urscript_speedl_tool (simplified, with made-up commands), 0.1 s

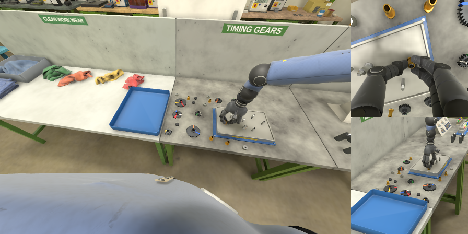R 343 653 435, -3 100 3, -86 -4 51, 4, tips 0 -14 176, 15 12 177, -15 14 178. Base. Camera 707, 0 81 58, 100 0 0

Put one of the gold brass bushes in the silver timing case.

speedl(in_tool([0.000, 0.000, 0.000, 0.00, 0.00, 0.00]), a=5)
rq_move(252)
set_thumb([0.000, -0.072, 0.024])
set_index([0.000, 0.054, 0.013])
set_middle([0.000, 0.067, 0.023])
set_base([0.000, 0.000, 0.00])
